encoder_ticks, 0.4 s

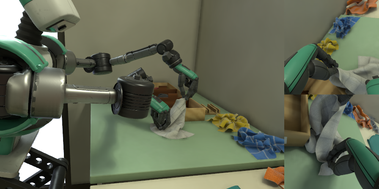R joints 96 -10 -90 73 49 -105 113, 528 132 12, -2 1 -100, 82 -57 -2, 0, tips 15 45 121, 22 54 123, 6 55 122, -10 41 58, -21 40 52. L joints 92 44 -62 92 68 -74 21, 644 150 132, 0 0 -100, -92 40 0, 0, tips 14 -38 125, 25 -47 125, 5 -49 125, -10 -43 56, -22 -41 51. Torso joints 140. Base. Camera 261 -689 377, 22 94 -26, 98 -21 4
3143,1939,1027,2874,2600,856,3335,0,15,45,121,22,54,123,6,55,122,-10,41,58,-21,40,52,3098,2547,1339,3098,2821,1208,2285,0,14,-38,125,25,-47,125,5,-49,125,-10,-43,56,-22,-41,51,140,0,0,2048

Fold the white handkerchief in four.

3141,1940,1025,2868,2599,861,3330,0,16,53,118,22,51,123,6,52,122,-10,43,55,-22,42,51,3098,2546,1339,3095,2821,1208,2284,0,17,-57,118,21,-38,121,5,-42,121,-10,-43,56,-21,-41,52,140,0,0,2048
